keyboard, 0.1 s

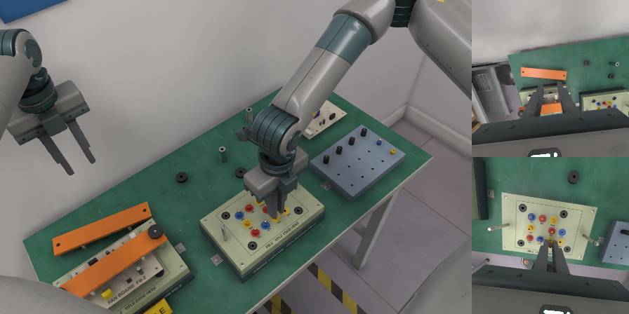R 36 721 436, 0 100 0, 79 0 61, 10. L -362 559 468, 0 100 0, 79 0 61, 35. Base. Camera 819, -6 77 64, 100 7 0

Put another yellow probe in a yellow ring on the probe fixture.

R> f2 x10
